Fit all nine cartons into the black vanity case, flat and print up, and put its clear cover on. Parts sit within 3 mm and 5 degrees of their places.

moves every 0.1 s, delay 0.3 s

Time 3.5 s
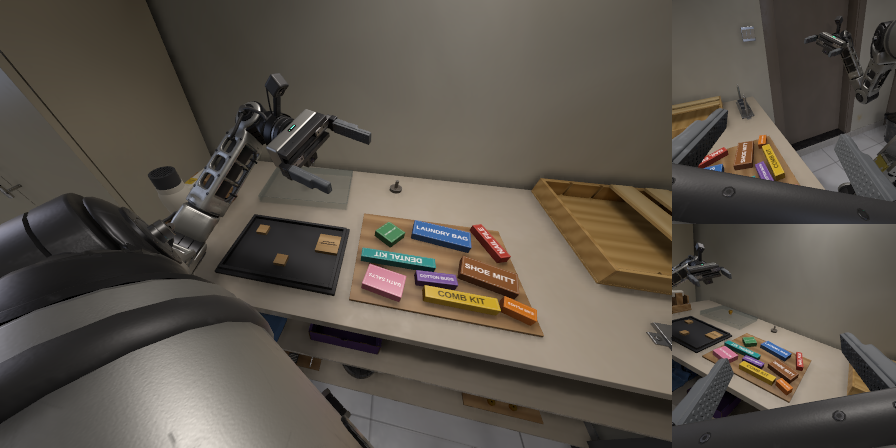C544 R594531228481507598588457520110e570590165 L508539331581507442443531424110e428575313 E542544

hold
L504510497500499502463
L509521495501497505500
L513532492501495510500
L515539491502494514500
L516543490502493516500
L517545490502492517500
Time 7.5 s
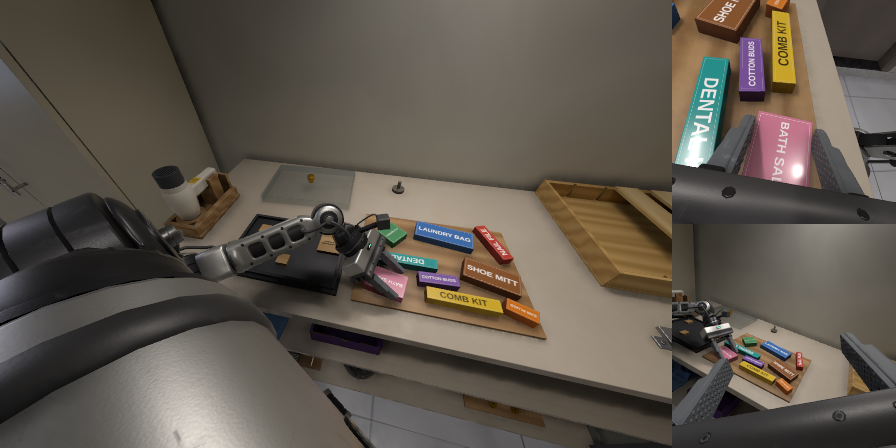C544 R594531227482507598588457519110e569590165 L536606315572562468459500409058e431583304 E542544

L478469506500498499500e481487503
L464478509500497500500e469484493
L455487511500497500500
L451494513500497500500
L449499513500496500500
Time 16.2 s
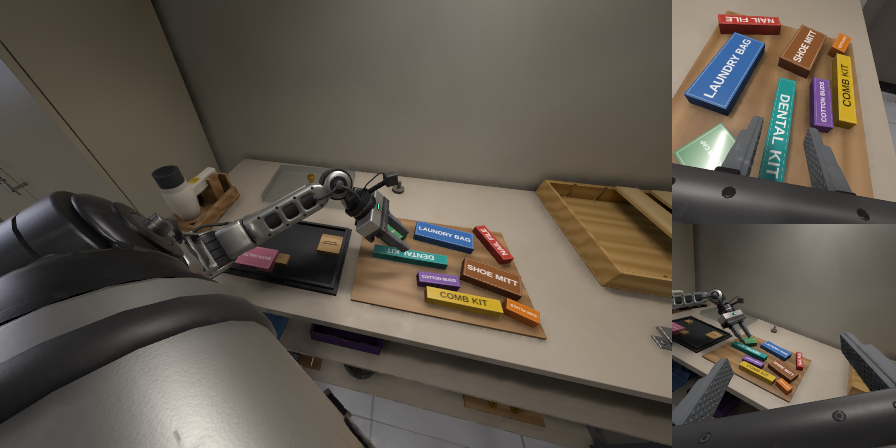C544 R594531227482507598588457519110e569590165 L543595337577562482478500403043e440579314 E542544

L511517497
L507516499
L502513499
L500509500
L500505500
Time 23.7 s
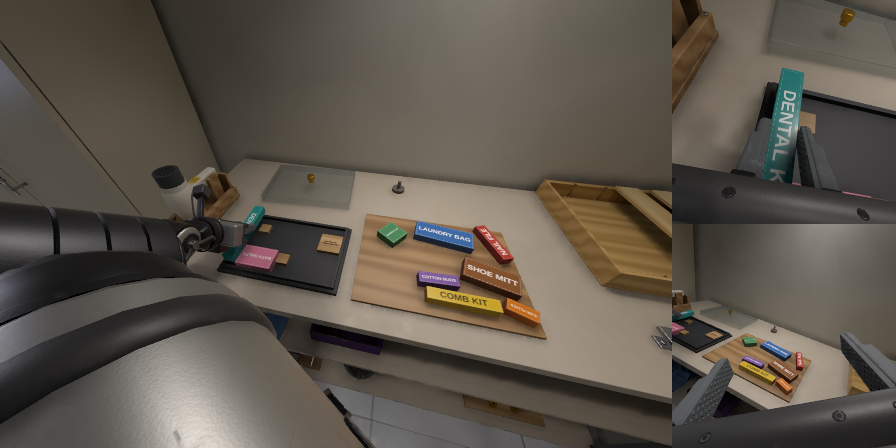C544 R594531227482507598588457519110e569590165 L442599356518561577598500478028e417581244 E542544

L500502500499500500500
L500503500
L500505499
L501507499
L501509500
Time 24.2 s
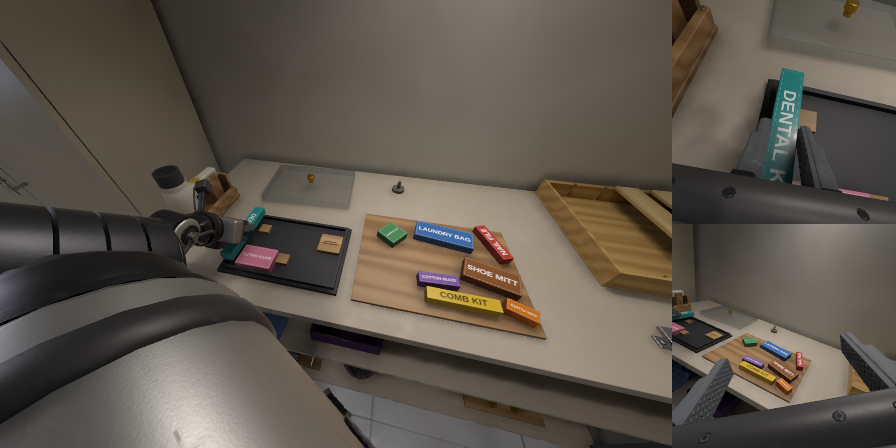C544 R594531227482507598588457519110e569590165 L442599356517566573597500477028e414580248 E542544

L500508500
L500507500
L500507500
L500506500
L500505500
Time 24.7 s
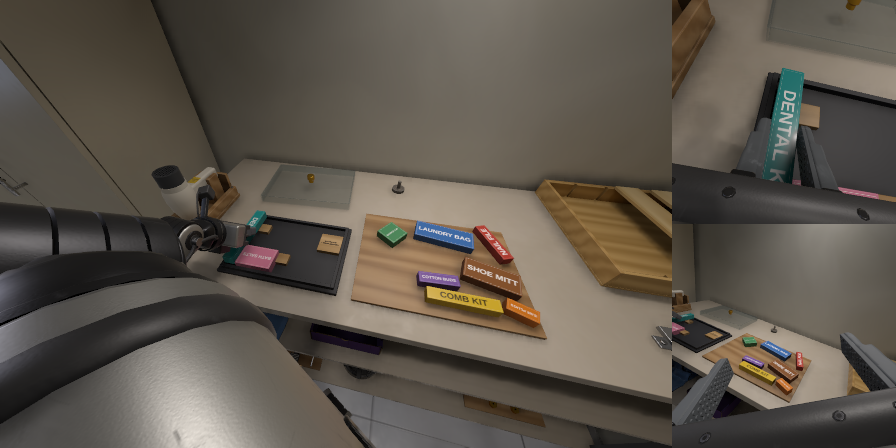C544 R594531227482507598588457519110e569590165 L442603355517566573597500477028e416581246 E542544

hold
hold
L500501500500500500515
hold
hold
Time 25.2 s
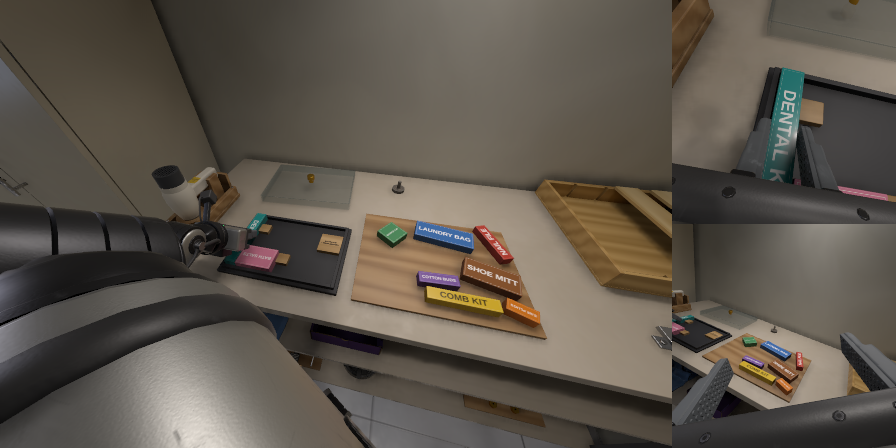C544 R594531227482507598588457519110e569590165 L442605355517566573597500477028e417582246 E542544

hold
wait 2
L500486500
L502473501500501500500
L513469506500504500500
L525472513500507500500
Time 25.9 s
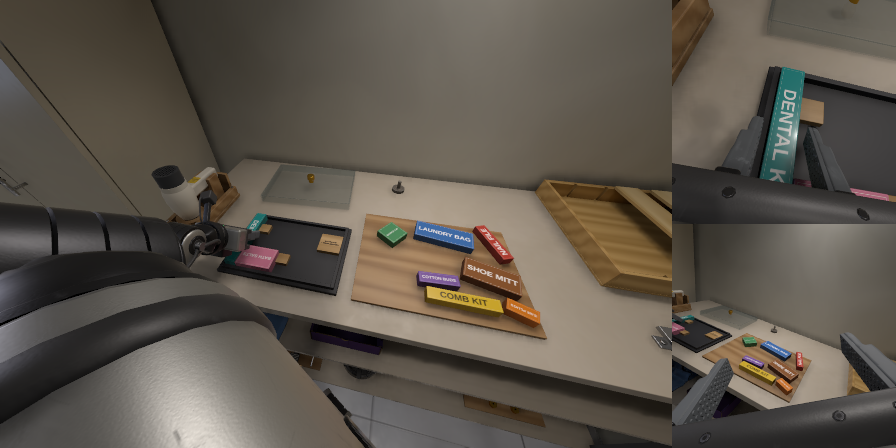C544 R594531227482507598588457519110e569590165 L442605355517566573597500477043e416581246 E542544

L538478518501511500500
L547486519501513500500
L552493517501514499500
L554497515501515499500
L555500513501516499500
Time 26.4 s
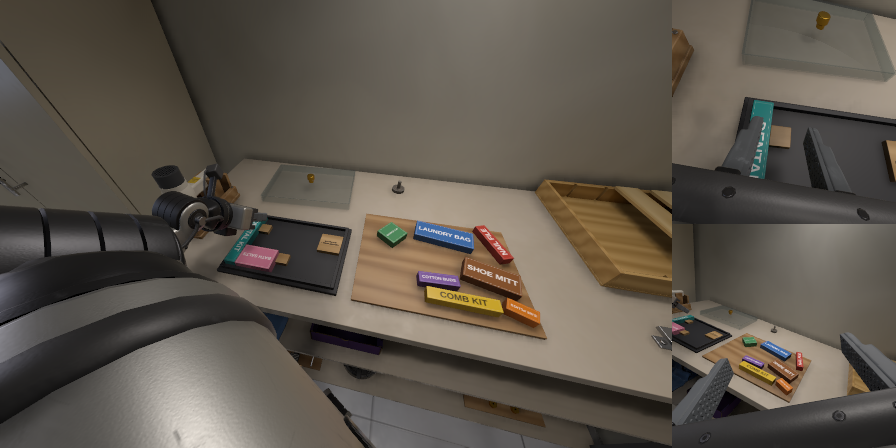C544 R594531227482507598588457519110e569590165 L452591360524566571594500467043e412581258 E542544

L555501512501516499500
L555501509501516499500
L556502506501517499500
L557502503500518499500
L557502500500518499500
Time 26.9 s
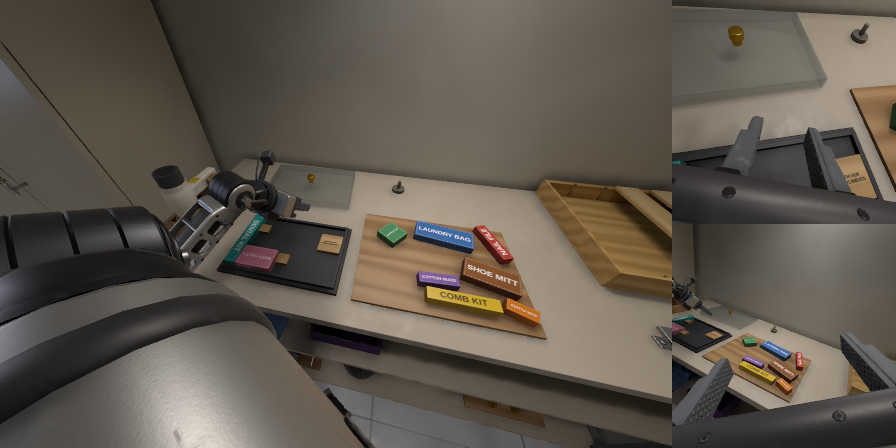C544 R594531227482507598588457519110e569590165 L484590368546564562580500441043e417583285 E542544

L557501497501518498500
L557501493501518498500
L556502490501519498500
L554502487500519498500
L553502483500519498500
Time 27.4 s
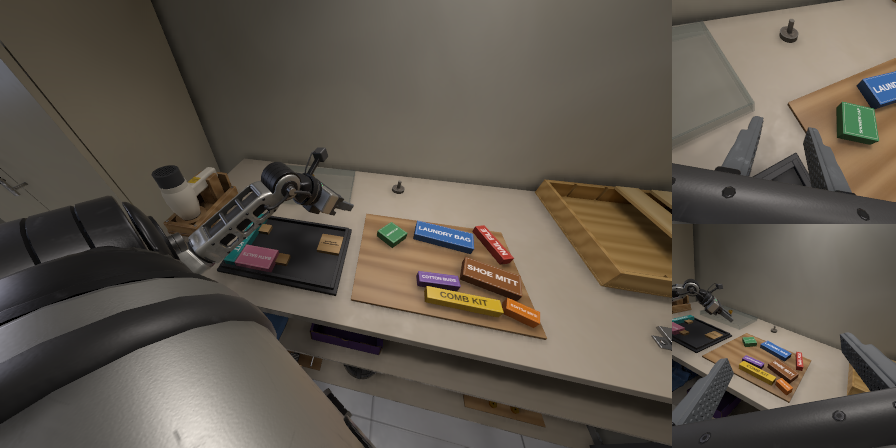C544 R594531227482507598588457519110e569590165 L510591369562563547560500420043e425582300 E542544

L552501479500519498500
L550501475500519498500
L548501472500519498500
L547502469500519498500e535503506
L545501467500519498500e535503504
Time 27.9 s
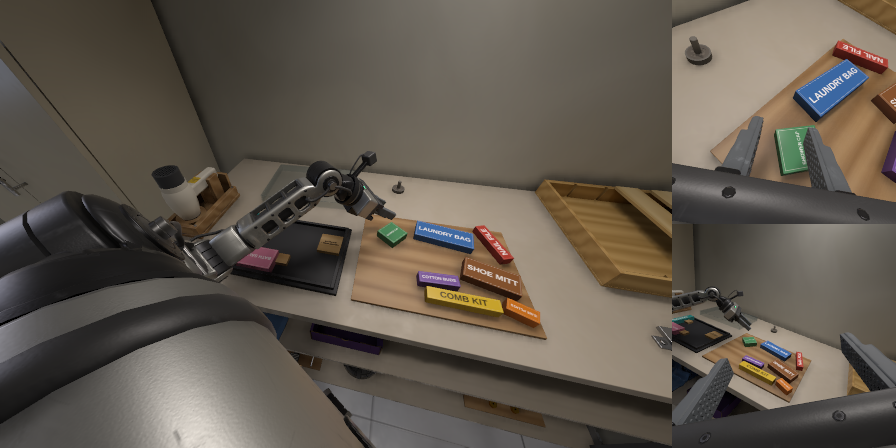C544 R594531227482507598588457519110e569590165 L541592360576561521527500404043e443582313 E542544

L543501464500519498500e534502503
L540501461500518499500e533500501
L538501458500517499500e532500499
L536501457500517499500e531500497
L533502455500517499500
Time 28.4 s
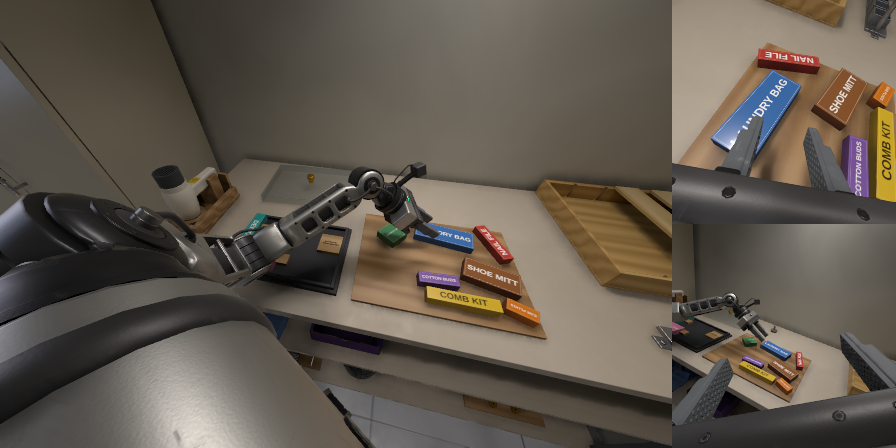C544 R594531227482507598588457519110e569590165 L563592344581559496495500400043e458583315 E542544

L531501454500517498500
L528501453499516498500
L526501455499514499500
L523501460499512500500
L520501467500510500500
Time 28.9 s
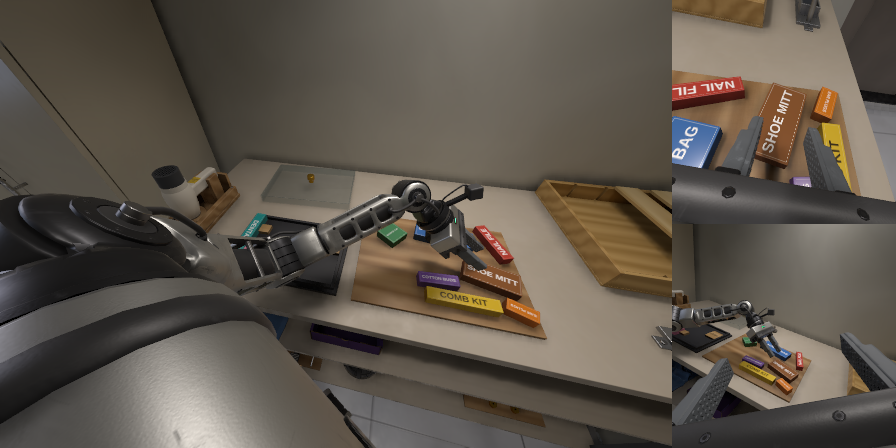C544 R594531227482507598588457519110e569590165 L582593321577557471464500407043e475583313 E542544

L516501477500506499500e519499491
L513500486500503499500
L508500493
hold
hold
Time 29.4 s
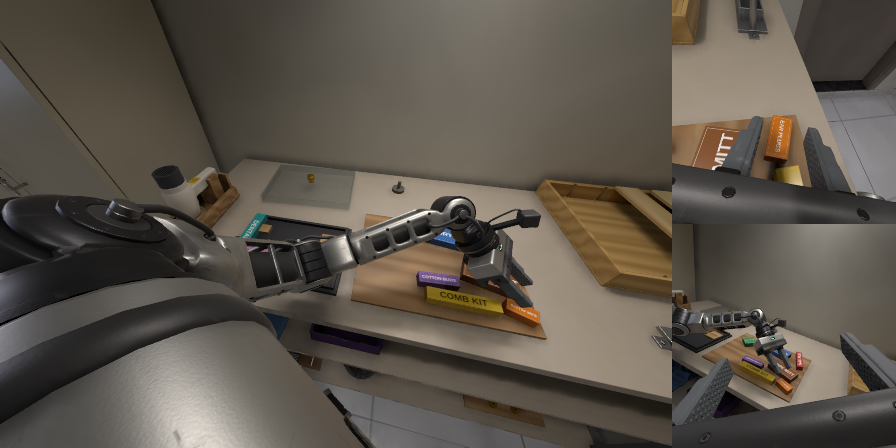C544 R594531227482507598588457519110e569590165 L594594301570556455445500416043e489581308 E542544

hold
hold
L504505498
L509509495
L512513493
L512515493
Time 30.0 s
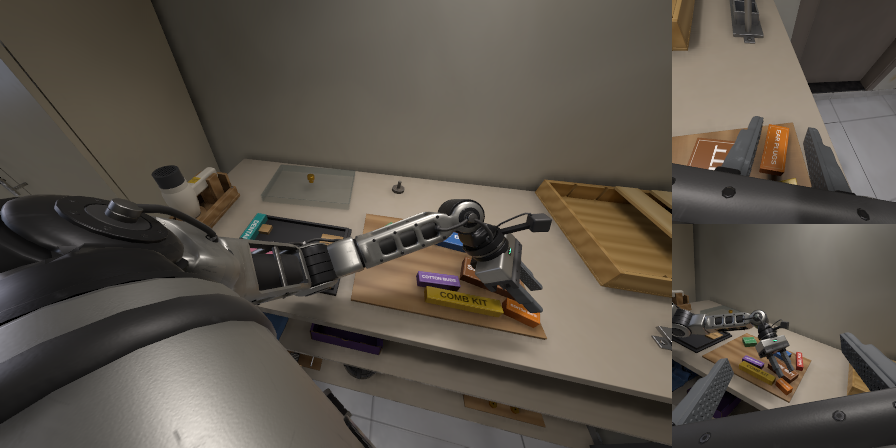C544 R594531227482507598588457519110e569590165 L596594300569556454445500416043e489581308 E542544

L509517494500500501500
L506517497
L503514499
L500510500
L500505500
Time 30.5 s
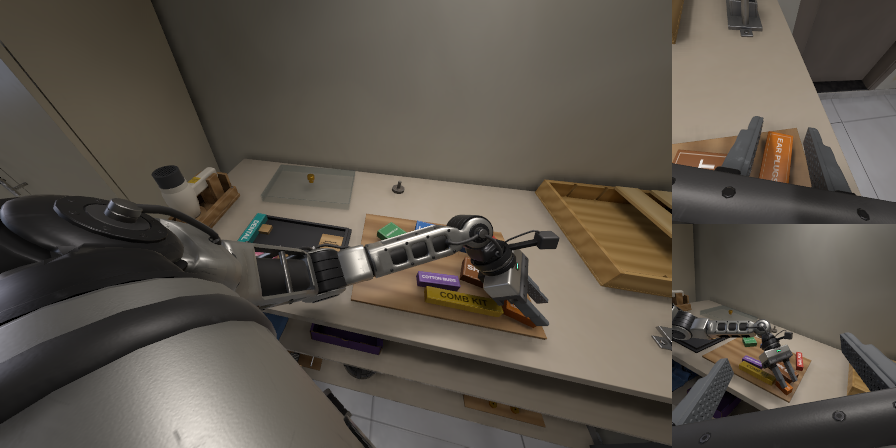C544 R594531227482507598588457519110e569590165 L601602296569556454445500417043e493581305 E542544

hold
hold
hold
L499500500500500500483
hold
hold
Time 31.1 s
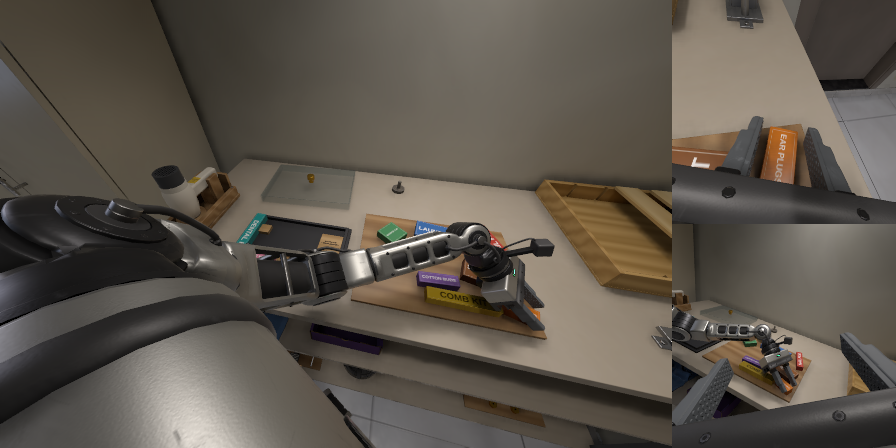C544 R594531227482507598588457519110e569590165 L602605296569556454445500417043e494581304 E542544

L500500500
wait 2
L500484500
L498469501
L490463508500498500500e493497510
L478468515500497500500
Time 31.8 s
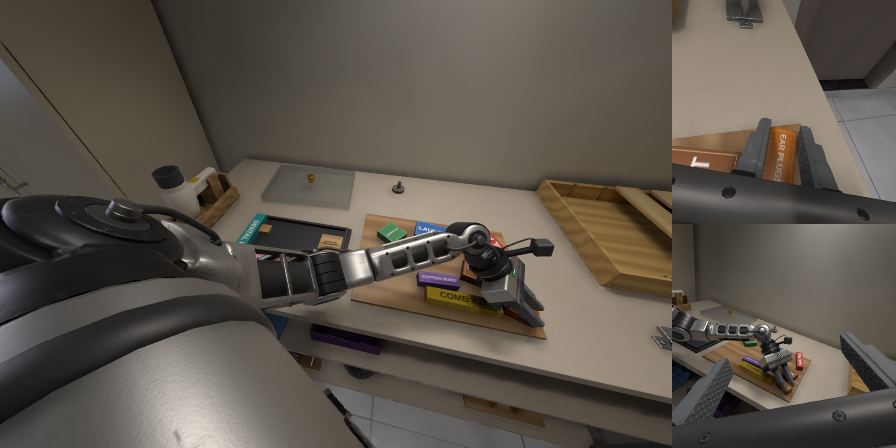C544 R594531227482507598588457519110e569590165 L601605296569556454445499417028e494581304 E542544

L465479522500496500500
L457488528500496500500
L453495530499496500500
L452498530499495500500e456506507
L452501530500495500500e456505504
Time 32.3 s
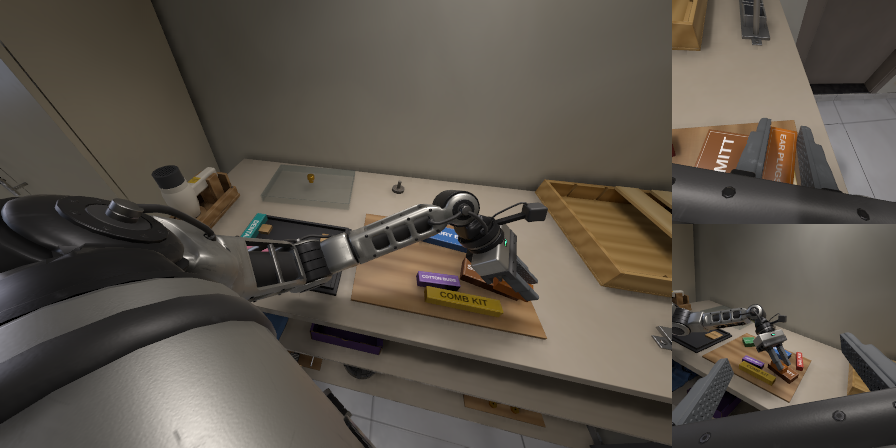C544 R594531227482507598588457519110e569590165 L590589303571557458449500414028e487581310 E542544

L452501531500496500500e456501504
L452501531500496500500e456498504
L452500531500495500500e456496502
L452500530500495500500e458494500
L452500530500495500500e460492498
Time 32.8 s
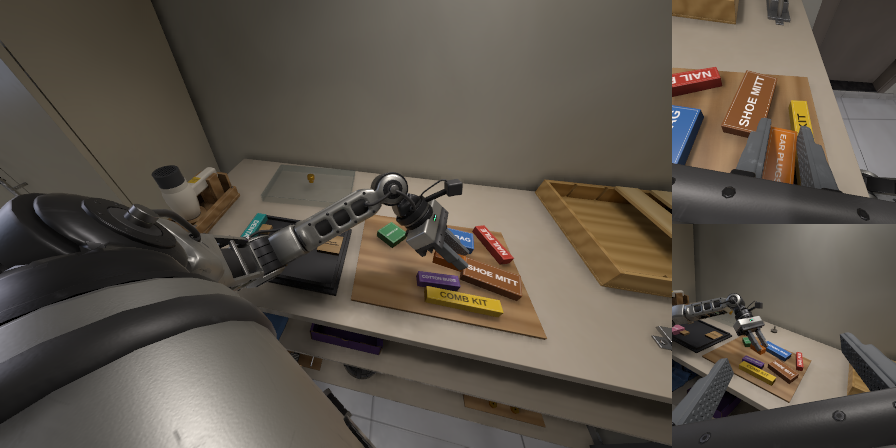C544 R594531227482507598588457519110e569590165 L565589320575556464457500410028e463583314 E542544

L452501531500496500500
L453501531500496500500
L453501531500495500500
L452501530500495500500
L452502530500495501500e474490493
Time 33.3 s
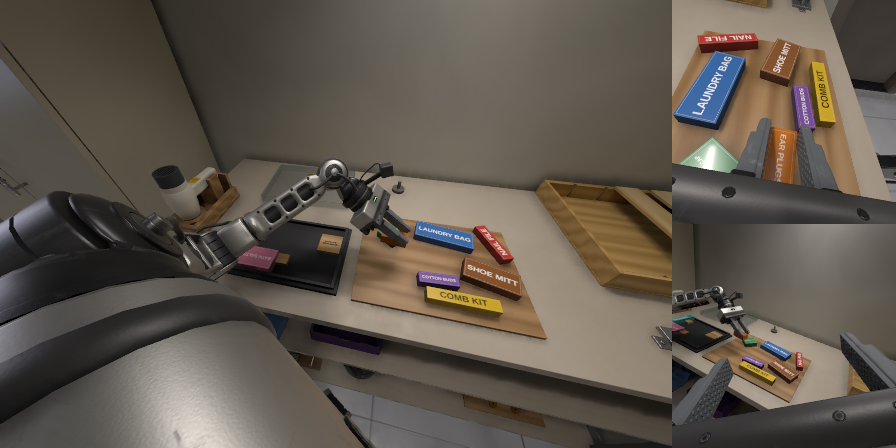C544 R594531227482507598588457519110e569590165 L536589338578556472466500406028e437578314 E542544

L454504529500495501500
L461510525500496500500
L470517519500497500500
L482520511
L492518505500499500500
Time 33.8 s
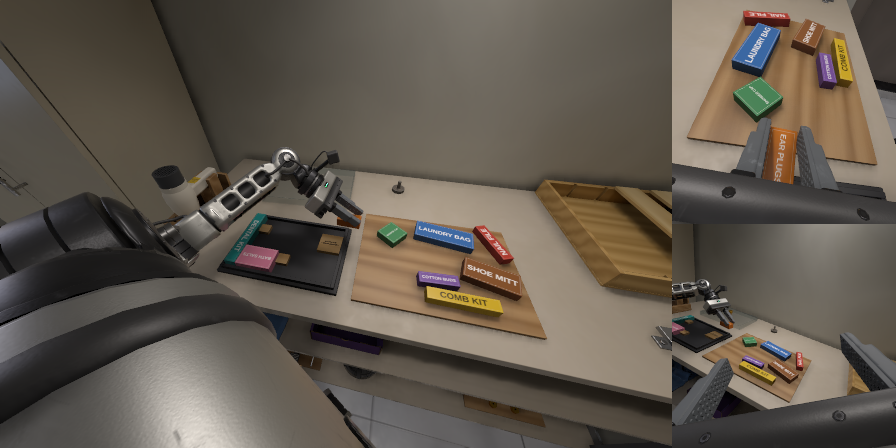C544 R594531227482507598588457519110e569590165 L512591354580556479475500403028e423573310 E542544

L498512502
hold
L501500500500500501500
hold
hold
